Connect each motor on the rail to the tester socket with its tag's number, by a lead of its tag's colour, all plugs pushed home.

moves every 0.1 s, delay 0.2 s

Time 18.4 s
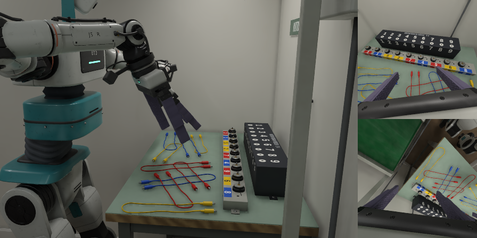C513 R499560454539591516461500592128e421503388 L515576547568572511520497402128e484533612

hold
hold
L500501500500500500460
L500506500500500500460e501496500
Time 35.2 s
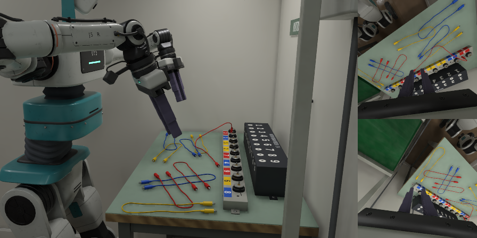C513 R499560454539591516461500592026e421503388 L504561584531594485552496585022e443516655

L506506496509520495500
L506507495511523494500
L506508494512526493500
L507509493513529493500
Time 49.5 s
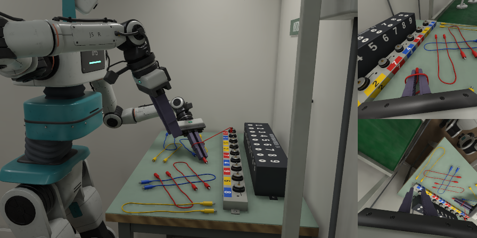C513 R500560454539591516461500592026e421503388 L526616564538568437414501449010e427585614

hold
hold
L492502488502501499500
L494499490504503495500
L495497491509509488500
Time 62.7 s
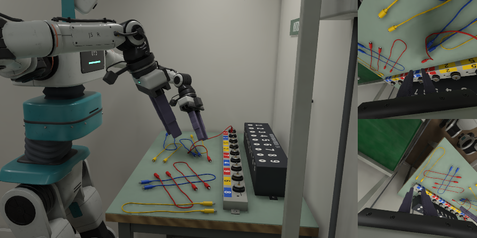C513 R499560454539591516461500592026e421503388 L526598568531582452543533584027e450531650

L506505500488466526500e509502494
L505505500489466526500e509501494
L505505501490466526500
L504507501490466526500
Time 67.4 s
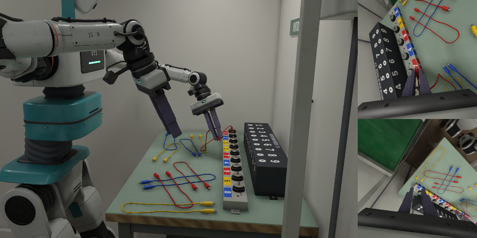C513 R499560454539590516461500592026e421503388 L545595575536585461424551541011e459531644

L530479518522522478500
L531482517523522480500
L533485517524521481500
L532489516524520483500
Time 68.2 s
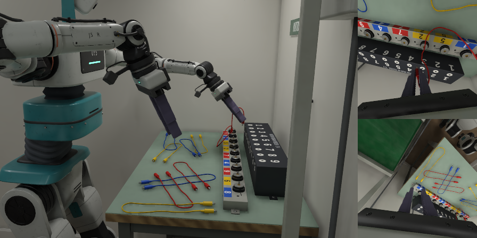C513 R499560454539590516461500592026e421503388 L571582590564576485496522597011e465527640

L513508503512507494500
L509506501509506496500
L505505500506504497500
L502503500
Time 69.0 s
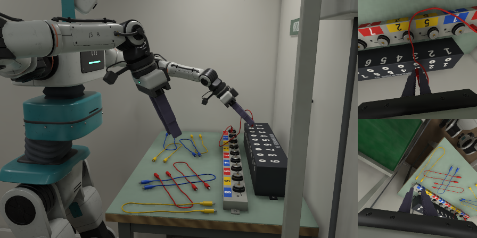C513 R499560454539591516461500592026e421503388 L578586591570571492511500599011e468529637

hold
L502503500
L503507499500500499500
L502508499
L501508500
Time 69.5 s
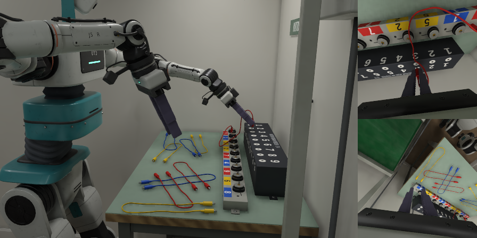C513 R499560454539590516461500592026e421503388 L579587591570571492511500599011e469529637

L500508501
L499509501
L498511501500500499500
L497516502500500498500
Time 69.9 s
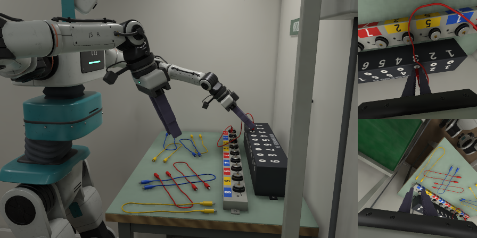C513 R499560454539590516461500592026e421503388 L579590591571570492511500599011e469531636

L496522501499500498500
L495525501
L496526502501500505500
L496524502502500511500
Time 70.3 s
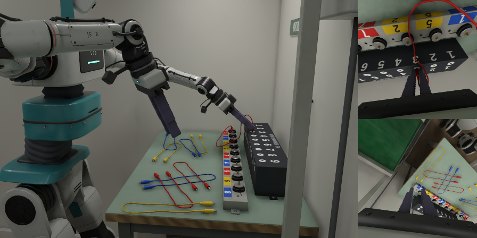C513 R499560454540590516461500592026e421503388 L579592591577564491511500599011e466534638

L497523502502500514500
L497523501502500514500
L497522501502500512500
L497521501
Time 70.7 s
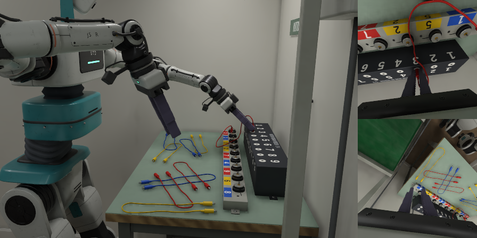C513 R499560454540590516461500592026e421503388 L579592591569572492512500599011e470531635

L498514501501500504500e502498498
L499507500500500499500e499498502
L500503500500500497500
L500501499500500497500
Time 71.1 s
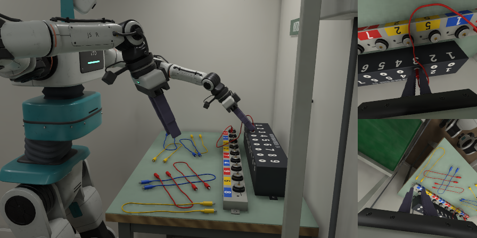C513 R499560454539590516461500592026e421503388 L579592591568573492511500599011e470530635

L500501499499500498500
hold
hold
L500501499500500500511
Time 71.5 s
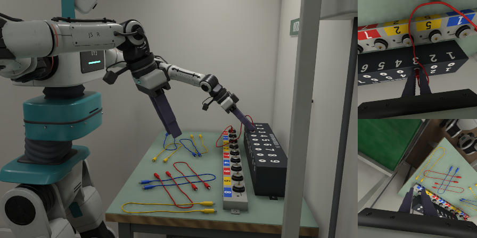C513 R499560454539590516461500592026e421503388 L579592591570571492511500599011e469530636

hold
hold
hold
hold
hold
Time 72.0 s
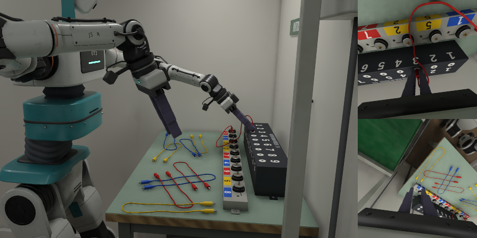C513 R499560454539590516461500592026e421503388 L579592591570571492511500599018e469530636

L500499501
L497495502
L492490504
L484485512
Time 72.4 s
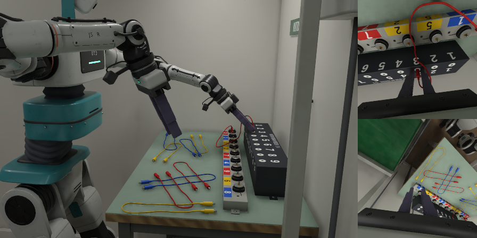C513 R499560454539591516461500592026e421503388 L579592591570571492511500599022e469530636

L478483522
L474486533
L473492542
L476499548
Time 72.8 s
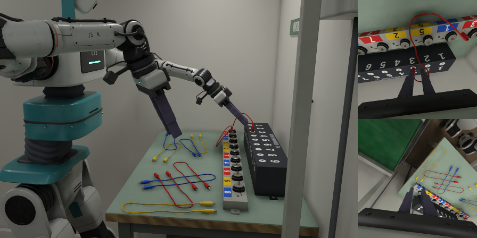C513 R499560454539590516461500592026e421503388 L570585600570571492511500599022e459526645

L479504550
L482510549
L485513548
L489516544
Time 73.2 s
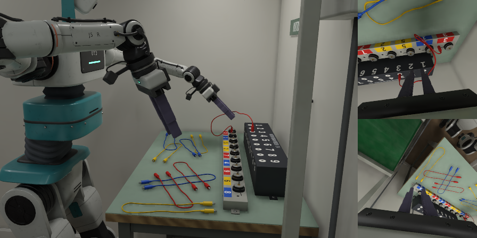C513 R499560454539590516461500592026e421503388 L560586622570571492511500599022e444522654

L493518538
L497521530
L500520524
L503518516
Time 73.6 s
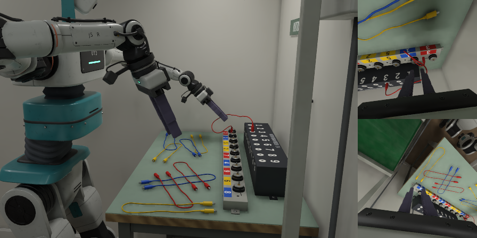C513 R499560454539590516461500592026e421503388 L556593637570571492511500599022e439521656

L505516509
L505512504
L503507501
L501503501
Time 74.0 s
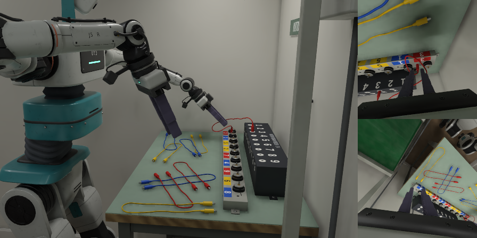C513 R499560454539591516461500592026e421503388 L558601643570571492511500599022e441524655

hold
hold
hold
L502502499
L504505499
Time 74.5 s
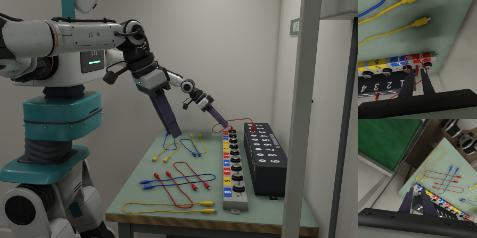C513 R499560454539591516461500592026e421503388 L558602643570571492511500599022e442524655

L507510500e509502496
L509513500
L510512500
L508512500
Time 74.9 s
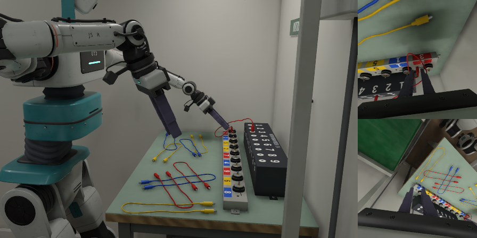C513 R499560454539591516461500592026e421504388 L561606643570571492511500599022e446526653

L507509500
L504506500
hold
hold
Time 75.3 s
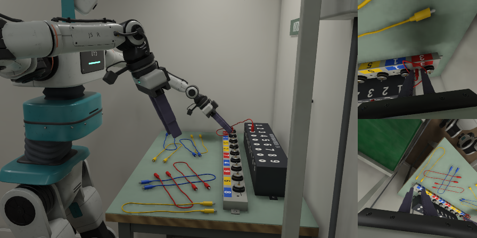C513 R499560454539590516461500592026e421504388 L564609643570571492511500599021e449528651

L500502500500500500490
L500502500500500500490
L500502500500500501490
hold
L500501500500500500494
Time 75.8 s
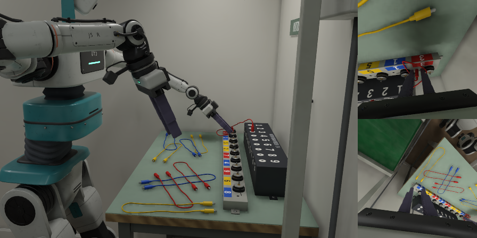C513 R499560454539590516461500592026e421504388 L564609643571570492511500599012e449529651

L500501500500500500494
L500501500500500500494
L500501500500500500495
L500501500500500501495
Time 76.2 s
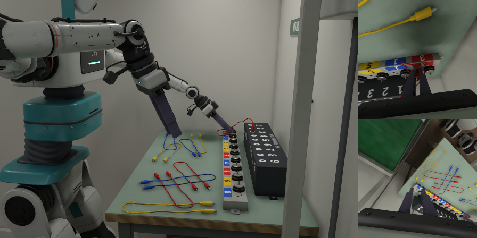C513 R499560454539590516461500592026e421504388 L564609643571570492511500599010e449529651

hold
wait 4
L499503501
L499506501
L498511501501500502500
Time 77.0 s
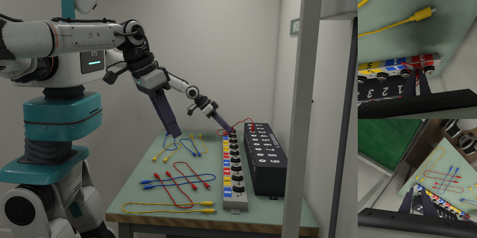C513 R499560454539590516461500592026e421504388 L564609643570571492511500599011e449529651

L497515502
L497518502
L496522502501500504500
hold
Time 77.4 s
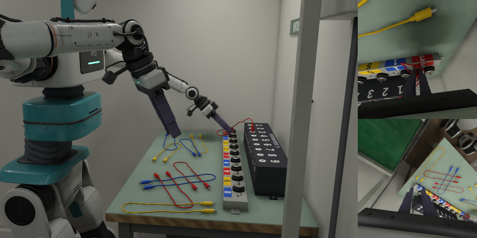C513 R499560454540590516461500592026e421504388 L564610643572569492512500599011e449529651

L496521502
L498515502501500505500
L499508501
L500504501500500504500
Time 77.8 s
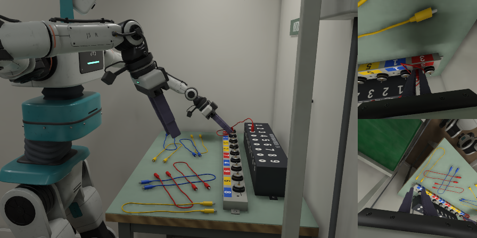C513 R499560453540590516461500592026e421504388 L564610643572569492512500599011e449529651

L500502500500500502500
hold
hold
hold
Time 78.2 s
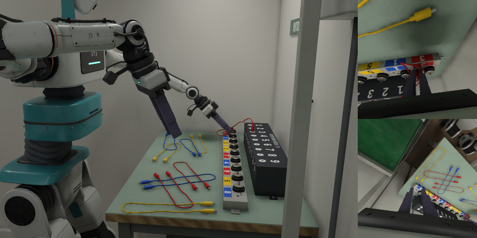C513 R499560454539590516461500592026e421504388 L564610643571570492512500599011e449529651

L500501500500500500510
L500501500500500500507
hold
hold
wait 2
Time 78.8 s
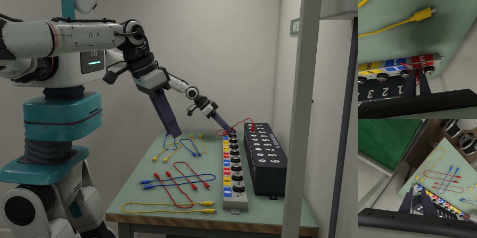C513 R499560454539590516461500592026e421504388 L564610643571570492512500599020e449529651

L501501500
hold
L498499501
L494495501
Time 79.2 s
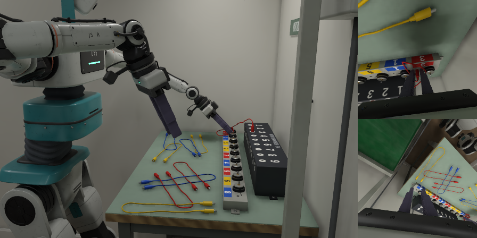C513 R499560454539590516461500592026e421504388 L564610643571570492512500599017e449529651

L489488502
L482480502
L479476503
L481478502
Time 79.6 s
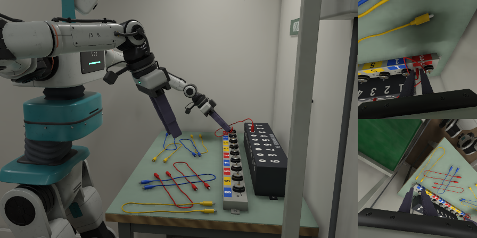C513 R499560454539591516461500592026e421504388 L560606643570570492512500599017e446527653

L485484501500500501500
L491490501
L495494501
hold
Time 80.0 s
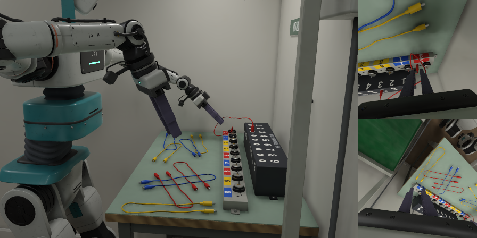C513 R499560454539591516461500592026e421504388 L553597644570571492511500599017e437521657

hold
hold
L496496500500500500508
L491490500499499500500
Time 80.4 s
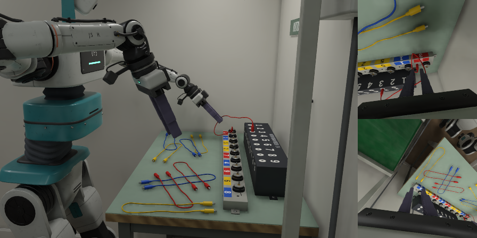C513 R499560454539591516461500592026e421504388 L552596644570571492512500599017e435520657

L481481498496497501500
L472476494491495503500
L469479488481490507500
L469485482472485511500
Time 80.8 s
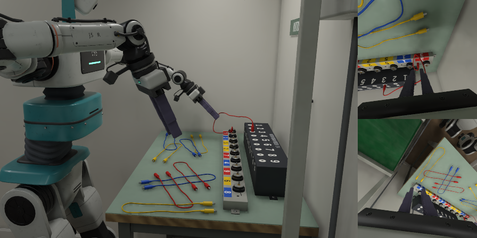C513 R499560454539591516461500592026e421504388 L544589643569572490507507600018e427516659

L472492476469482514500
L474498473470482515500
L476503471471482517500
L478507470472481518500
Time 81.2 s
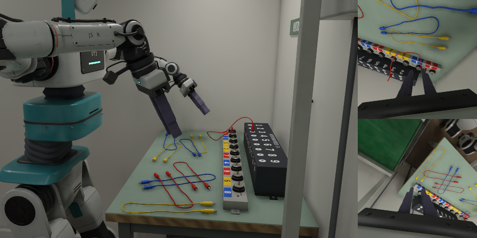C513 R499560454539591516461500592026e421504388 L531585634560576475477547585025e419513660

L481511470473481520500
L482514470474481521500
L484516470476481523500
L485518471477481524500
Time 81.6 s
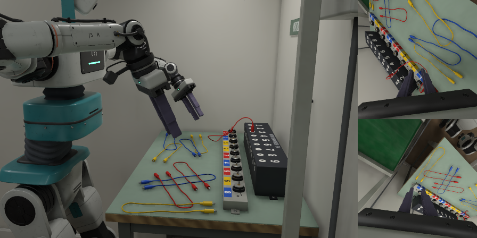C513 R499560454539591516461500592026e421504388 L522589620547578458439563549025e420513660

L487520472479482525500
L489520473481482525500
L491520476483483524500
L493520479486486522500
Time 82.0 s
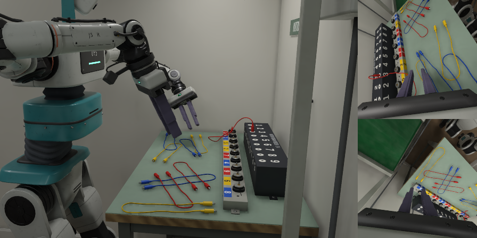C513 R499560454539591516461500592026e421504388 L517598608532576443410543508025e427517659

L495518483489488519500
L496516486491490517500e517506496
L498514490493492514500e515505495
L500511494495494510500
